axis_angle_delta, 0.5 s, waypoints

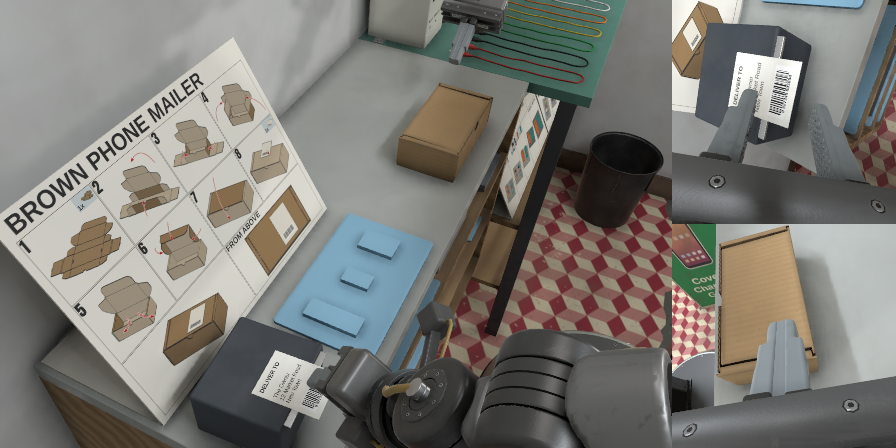R 506 -118 970, 2 82 -57, 100 -3 0, 0. L 409 592 958, 60 -31 -74, -79 -4 -62, 42. Base. Camera 281 895 1524, 29 -65 -70, -90 -43 2

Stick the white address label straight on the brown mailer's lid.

right position: 0.1 0.0 0.0
left position: 2.4 -0.7 -2.2; rotation: 0.03 0.18 0.98 0.5
base: 0.0 0.0 0.0
